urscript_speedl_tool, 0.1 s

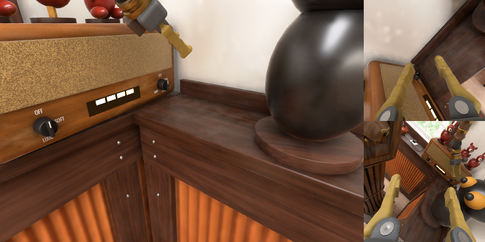R 234 -53 116, -87 39 30, 19 -29 94, 100. L -10 36 485, 54 61 58, 44 39 -81, 48. Camera 214, 0 43 90, 100 1 0

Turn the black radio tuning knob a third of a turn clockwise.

speedl(in_tool([0.000, 0.000, 0.000, 0.00, 0.00, 0.00]), a=5) # right
rq_move(0) # right
speedl(in_tool([0.008, -0.024, 0.015, -0.03, -0.68, 0.08]), a=5) # left
rq_move(132) # left
